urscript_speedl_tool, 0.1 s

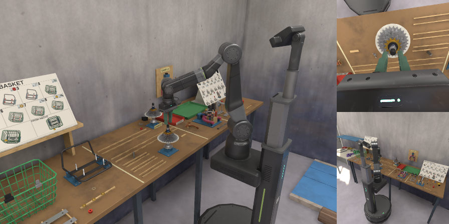R -8 608 1340, 0 100 0, -68 0 -74, 25. Base. Camera 812, 0 38 93, 100 1 0

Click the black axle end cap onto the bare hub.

speedl(in_tool([0.104, -0.006, -0.143, 0.00, 0.00, 0.00]), a=5)
rq_move(104)
set_base([0.000, 0.000, 0.00])
